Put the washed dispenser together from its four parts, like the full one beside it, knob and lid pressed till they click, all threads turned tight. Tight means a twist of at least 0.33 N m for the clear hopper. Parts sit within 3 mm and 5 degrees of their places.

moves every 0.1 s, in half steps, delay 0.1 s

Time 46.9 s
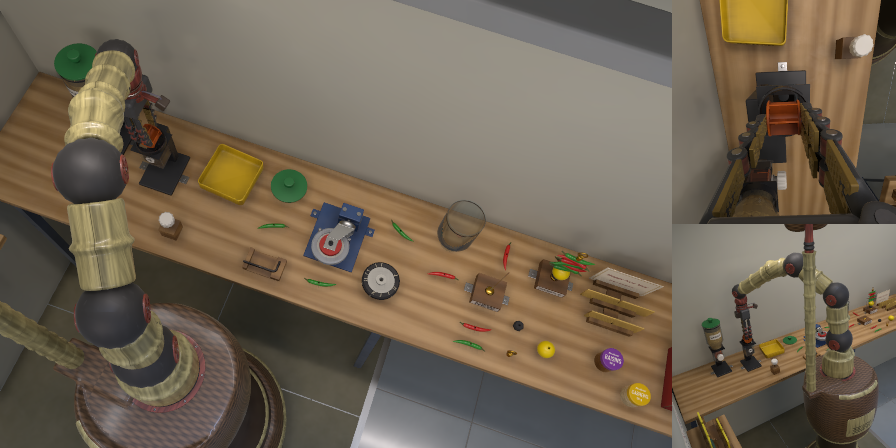C568 R404840450500600499468499405041e419722358

R501496494
R501494494
Re500528500
hold
hold
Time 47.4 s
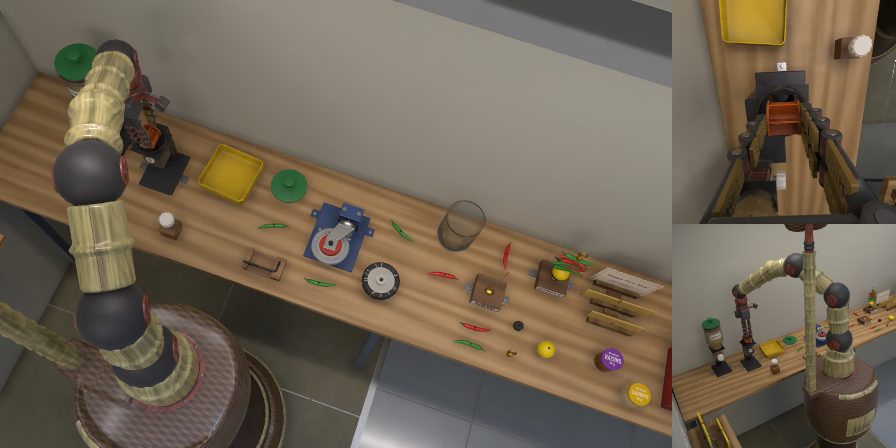C568 R404840449500600499468499405041e419723357

hold
R502502499
R502510499500498500500
R502516499
R500520497
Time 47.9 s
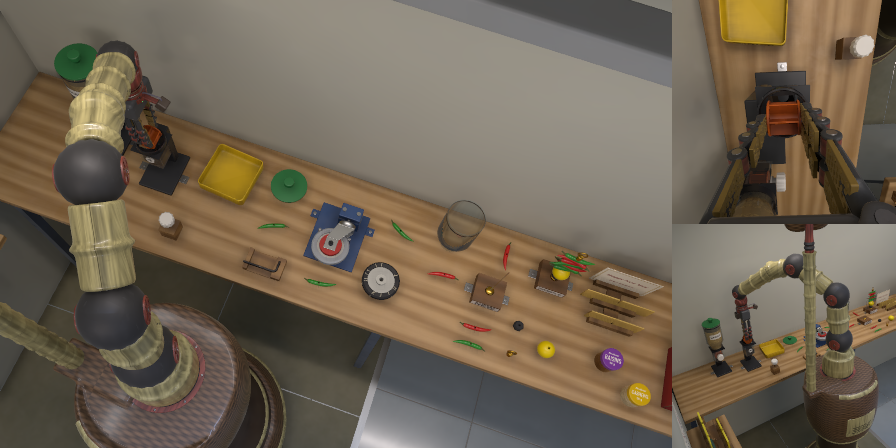C568 R404842450500600499469499405041e419724359

R500522497
R502520496
R502508496
Re500524503
R500494497
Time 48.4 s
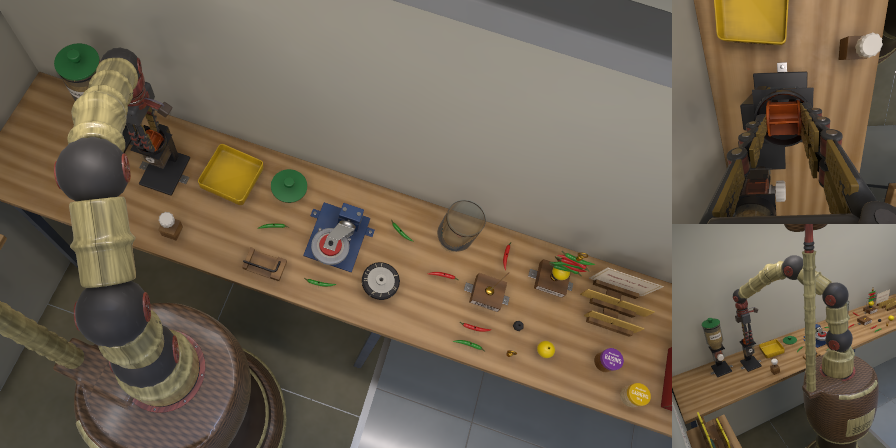C568 R404847450500600499469499405041e419726360

hold
R500498497500500500514
hold
hold
hold
